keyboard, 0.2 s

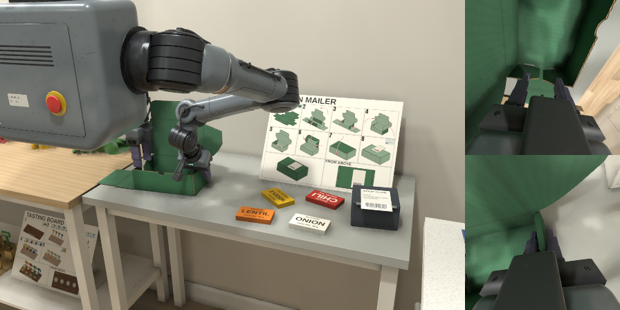R -113 581 1291, 20 82 54, 94 0 -35, 20. L -317 535 1329, 0 100 0, -33 0 -94, 52. Base. Camera 616, -1 37 93, 100 3 0

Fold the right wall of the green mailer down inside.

R> d1 f1 s1 x20
